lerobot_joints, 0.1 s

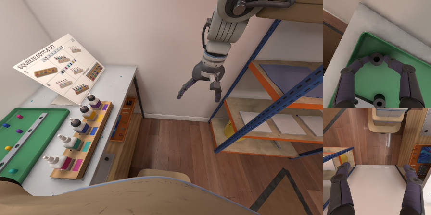R joints 121 5 -103 84 -84 31 77, 397 -100 1067, 0 0 -100, 0 100 0, 126, tips 0 -74 146, 0 74 147. L joints 124 75 119 53 21 32 -31, 16 841 861, -15 23 -96, 82 57 0, 31, tips 0 23 146, 0 -24 147. Torso joints 513. Base. Camera 94 12 1376, 61 7 -79, 11 -99 0
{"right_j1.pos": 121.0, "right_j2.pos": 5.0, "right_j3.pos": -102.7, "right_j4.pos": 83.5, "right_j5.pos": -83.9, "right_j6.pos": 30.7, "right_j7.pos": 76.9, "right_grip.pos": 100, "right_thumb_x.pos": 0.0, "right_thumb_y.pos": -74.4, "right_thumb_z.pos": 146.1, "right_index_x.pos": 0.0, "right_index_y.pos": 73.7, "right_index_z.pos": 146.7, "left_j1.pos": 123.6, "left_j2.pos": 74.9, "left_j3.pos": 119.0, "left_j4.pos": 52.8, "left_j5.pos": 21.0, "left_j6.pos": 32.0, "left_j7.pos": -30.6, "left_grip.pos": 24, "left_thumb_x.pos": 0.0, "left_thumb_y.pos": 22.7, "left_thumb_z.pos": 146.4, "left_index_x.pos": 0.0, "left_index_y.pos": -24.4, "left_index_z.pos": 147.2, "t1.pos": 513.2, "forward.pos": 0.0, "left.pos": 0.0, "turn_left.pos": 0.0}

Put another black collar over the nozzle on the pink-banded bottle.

{"right_j1.pos": 121.0, "right_j2.pos": 5.0, "right_j3.pos": -102.7, "right_j4.pos": 83.6, "right_j5.pos": -83.9, "right_j6.pos": 30.7, "right_j7.pos": 76.9, "right_grip.pos": 100, "right_thumb_x.pos": 0.0, "right_thumb_y.pos": -74.4, "right_thumb_z.pos": 146.1, "right_index_x.pos": 0.0, "right_index_y.pos": 73.6, "right_index_z.pos": 146.8, "left_j1.pos": 126.8, "left_j2.pos": 73.0, "left_j3.pos": 114.3, "left_j4.pos": 55.1, "left_j5.pos": 23.0, "left_j6.pos": 31.5, "left_j7.pos": -28.4, "left_grip.pos": 11, "left_thumb_x.pos": 0.0, "left_thumb_y.pos": 11.7, "left_thumb_z.pos": 142.4, "left_index_x.pos": 0.0, "left_index_y.pos": -4.4, "left_index_z.pos": 140.2, "t1.pos": 513.2, "forward.pos": -0.1, "left.pos": 0.1, "turn_left.pos": 0.0}
